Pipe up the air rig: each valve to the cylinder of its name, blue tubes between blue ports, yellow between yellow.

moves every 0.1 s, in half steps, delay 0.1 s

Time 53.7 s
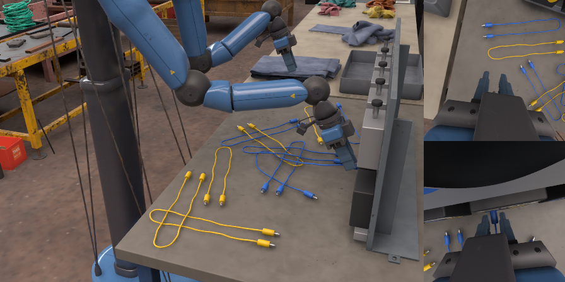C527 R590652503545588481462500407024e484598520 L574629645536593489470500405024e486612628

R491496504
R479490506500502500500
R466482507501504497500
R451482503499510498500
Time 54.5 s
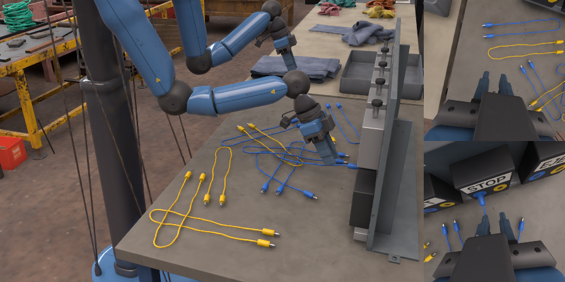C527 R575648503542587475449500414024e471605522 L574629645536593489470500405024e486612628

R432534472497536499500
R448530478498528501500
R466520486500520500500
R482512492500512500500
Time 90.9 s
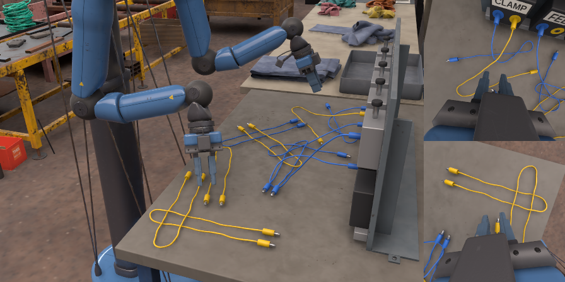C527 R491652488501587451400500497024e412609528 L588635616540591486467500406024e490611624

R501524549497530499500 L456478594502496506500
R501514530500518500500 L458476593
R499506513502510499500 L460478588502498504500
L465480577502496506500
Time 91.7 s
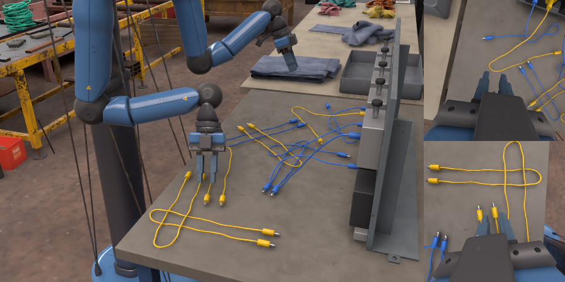C527 R491656495494586450401501513024e415610524 L575628645536592489470500405024e487611628

hold
hold
R499508498
R500518496
R499528492503500501500
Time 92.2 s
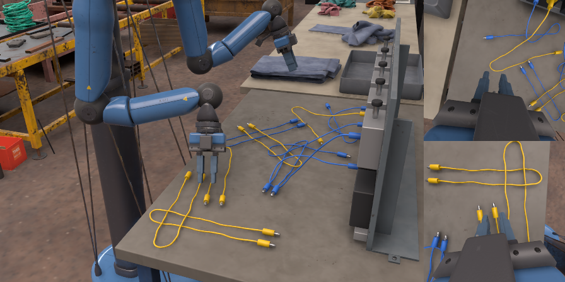C527 R491657495494587450401501513024e415610524 L575628644536593489470500405024e487611628

R498534490
R498532490502500499500
R499526492502502499500
R498518496
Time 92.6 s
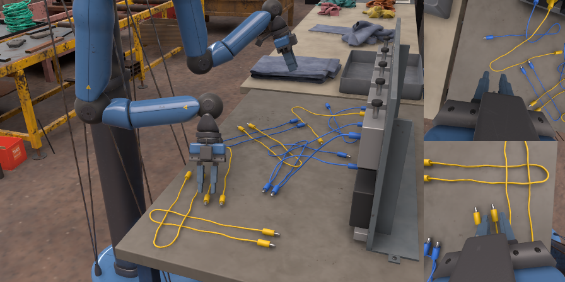C527 R491664493493587452401500514024e415610526 L575628644536593489470500405024e487611628

R499512498500500500476
hold
hold
hold
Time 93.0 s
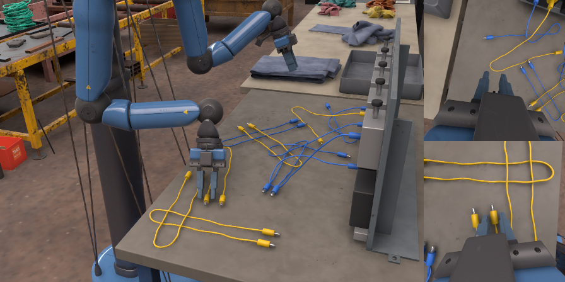C527 R491667492493587452401500514024e415610526 L575628645536593489470500405024e487611628

hold
hold
R500498500
R501492502
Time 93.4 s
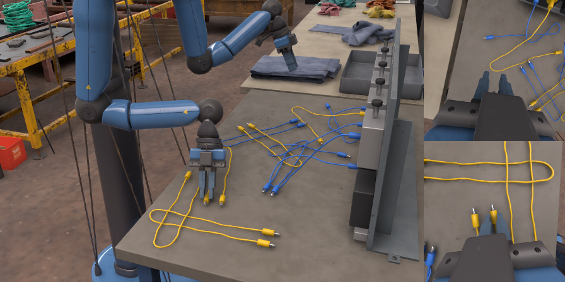C527 R491667492493587452401500514013e415610526 L575628644536593489470500405024e487611628

R502484504500498500500
R513472510500494500500
R527464517500490500500
R549462525500482500500
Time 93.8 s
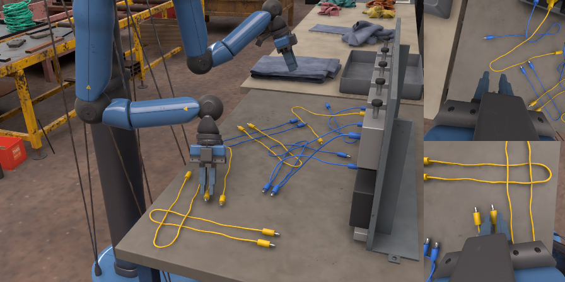C527 R492663493494587452401500512013e416610525 L575628644536593489470500405024e487611628

R570466529500472500500
R587470533500464500500
R595476537500460500500
R598480538500460500500
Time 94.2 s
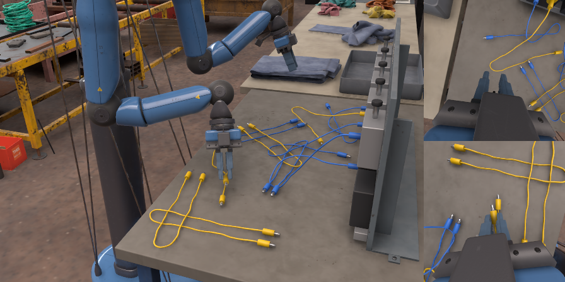C527 R507655500504587451400500492013e425612524 L575628644536593489470500405024e487611628

R598482538499458498500
R598486540499458498500
R598488540500458500500
R598488540500458500500
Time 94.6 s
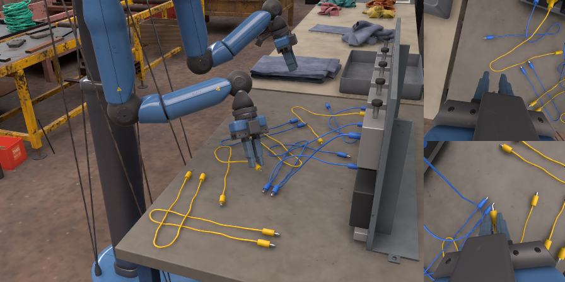C527 R529652509519587454408500461013e439612525 L575628644536593489470500405024e487611628

R599490541501458497500
R599490541501458497500
R598488540500458500500
R597488540500458500500
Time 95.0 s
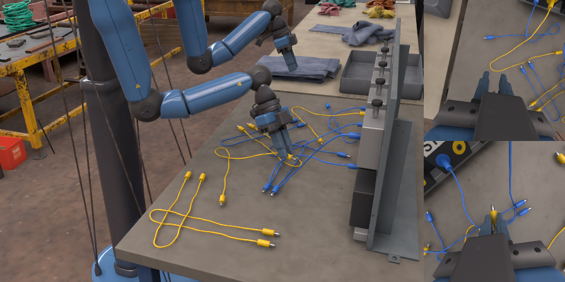C527 R551649518533587463425500433013e454610527 L575628644536593489470500405024e487611628

R597490540501460497500
R595496537501462497500
R589504528500466500500
R580514515500474500500
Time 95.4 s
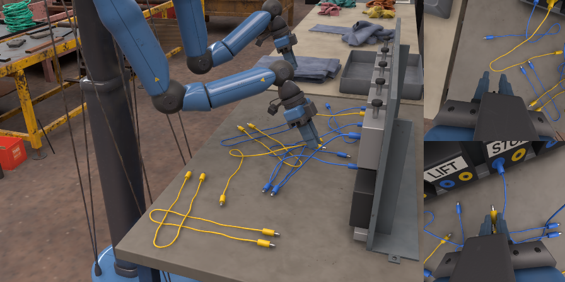C527 R576648527544587476452500412013e473604530 L575628645536593489470500405024e487611628

R568520502502484499500
R555518491502492499500
R543512483
R527506487
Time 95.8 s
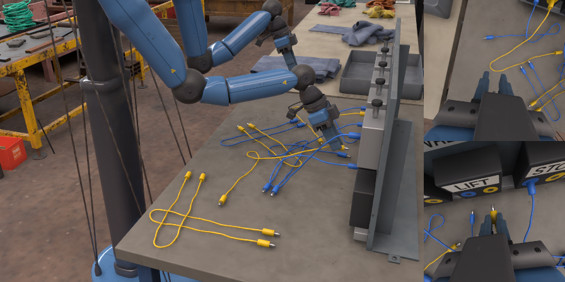C527 R589651528546587481462500407013e482599530 L575628645536593489470500405024e487611628

R517502493
hold
R501498497
hold
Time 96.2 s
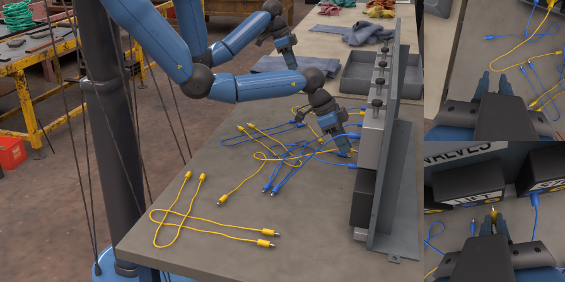C527 R594652526546587481462500407013e487596529 L575628644536593489470500405024e487611628

hold
R501500497
R505500496
R509498496
R511498495500498500500
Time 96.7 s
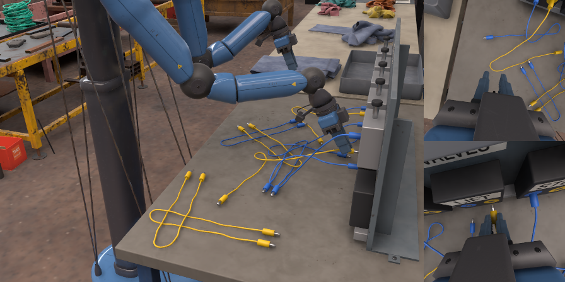C527 R594652525546587481462500407013e487596529 L575628644536593489470500405024e487611628

R511498495
R511500495
R513498495
R515498494
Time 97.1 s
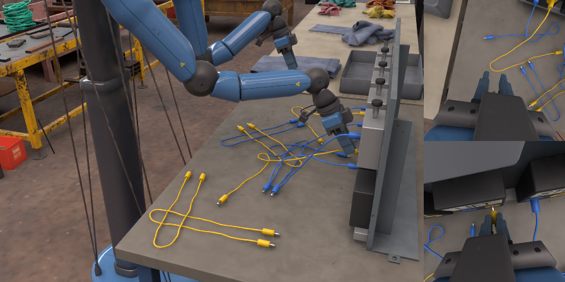C527 R597652524546587482463500407013e491593529 L575628645536592489470500405024e487611628

R520498492
R522498491
R526498489
R528498489
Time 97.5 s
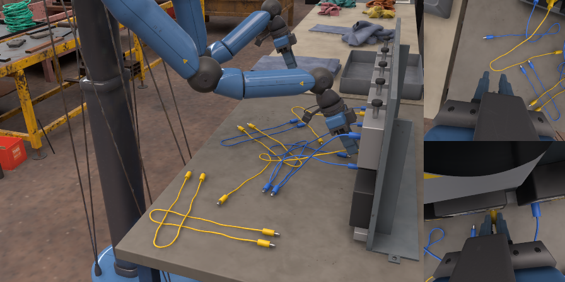C527 R598652524545587482463500407013e493591528 L574628645536592489470500405024e487611628

R528498489498500496500
R526498489
R519500492
R509500496
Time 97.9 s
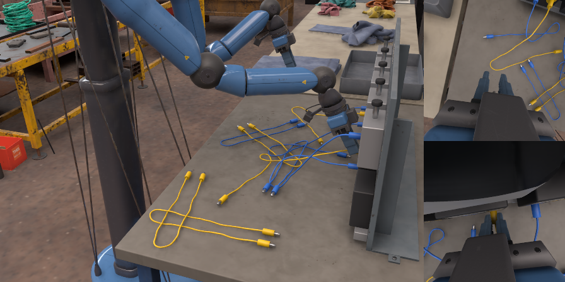C527 R599652523543588482463499407013e495589528 L574628645537592489470500405024e487611628

R504500498
R498500501
hold
hold
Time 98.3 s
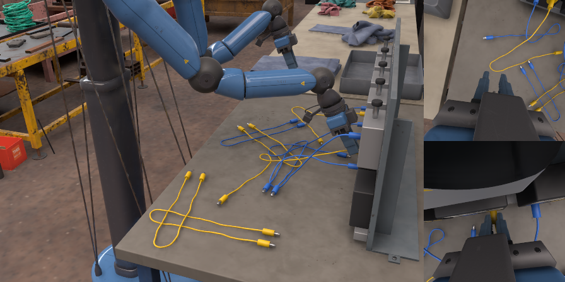C527 R599652523545587482463500407013e493592528 L575628644536593489470500405024e487611628

R500498500
hold
R498498501500500500511
hold
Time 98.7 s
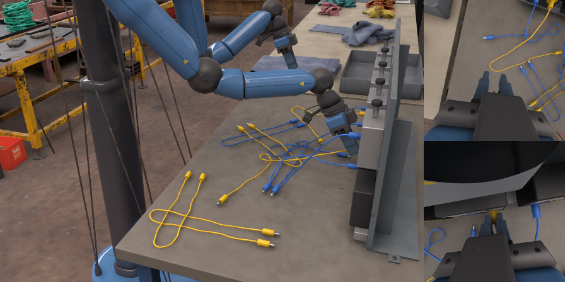C527 R599652523546587482463500407013e492592529 L575628644536593489470500405024e487611628

hold
hold
hold
R500500500
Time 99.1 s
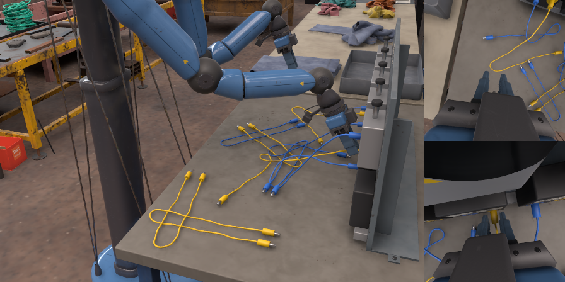C527 R598652524546587482463500407024e492592529 L575628644536593489470500405024e487611628

R500500500 L501500497
R494496502 L502502488
R483490507 L502506473500502500500
R469478513 L506514450499504498500
